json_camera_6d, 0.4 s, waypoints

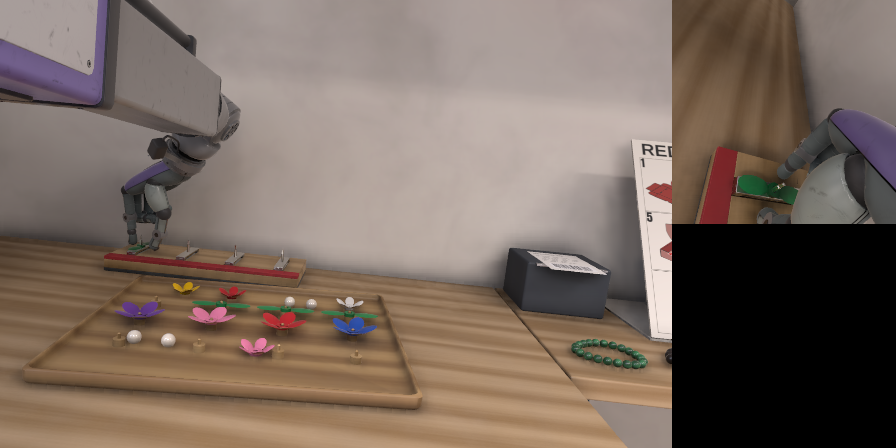R -303 23 833, -9 98 16, -88 -15 44, 13, tips 15 25 122, 15 71 123, 6 35 84, -8 31 76, -18 31 68. Base. Camera 225, 9 -98 -16
{"arm": {"position": [-0.303, 0.023, 0.833], "rotation": [-0.460, 0.099, -0.882, -0.883, -0.151, 0.444], "gripper": 0.013, "thumb": [0.015, 0.025, 0.122], "index": [0.015, 0.071, 0.123], "middle": [0.006, 0.035, 0.084], "ring": [-0.008, 0.031, 0.076], "little": [-0.018, 0.031, 0.068]}, "base": [0.000, 0.000, 0.000]}

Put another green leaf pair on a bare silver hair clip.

{"arm": {"position": [-0.303, 0.019, 0.831], "rotation": [-0.460, 0.099, -0.882, -0.883, -0.151, 0.444], "gripper": 0.014, "thumb": [0.015, 0.025, 0.122], "index": [0.015, 0.071, 0.123], "middle": [0.006, 0.037, 0.087], "ring": [-0.008, 0.031, 0.078], "little": [-0.018, 0.032, 0.070]}, "base": [0.000, 0.000, 0.000]}
